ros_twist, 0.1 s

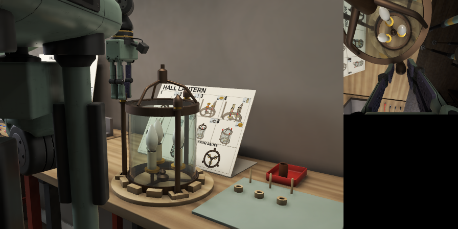R 498 -97 271, 0 0 -100, -92 38 0, 31. Base. Camera -378 -348 367, 98 12 -18, 12 -99 0

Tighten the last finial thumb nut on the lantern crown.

twist: {linear: {x: 0.000, y: 0.000, z: 0.000}, angular: {x: 0.00, y: 0.00, z: 1.93}}
gripper: {position: 0.031}
cmd_vel: {linear: {x: 0.000, y: 0.000}, angular: {z: 0.00}}
